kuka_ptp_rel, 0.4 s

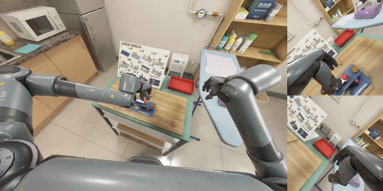R joints 2 44 1 143 31 -101 42, 461 -297 230, 1 1 -100, 99 -17 1, 38, tips 17 19 124, 26 74 125, 6 74 125, -13 40 66. L joints 70 63 -87 134 35 -60 76, 480 22 149, 1 0 -100, -89 45 -1, 39, tips 16 -19 124, 26 -74 125, 6 -74 125, -13 -40 67. Torso joints 728. Camera 125 5 615, 61 5 -79, 8 -100 0

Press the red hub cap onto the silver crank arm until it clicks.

R: PTP_REL {A1 0.01, A2 -0.02, A3 0.14, A4 -0.11, A5 0.12, A6 0.03, A7 -0.11}
R: GRIP(38.3)
L: PTP_REL {A1 5.66, A2 19.07, A3 2.33, A4 3.29, A5 21.15, A6 13.05, A7 -23.52}
L: GRIP(38.7)
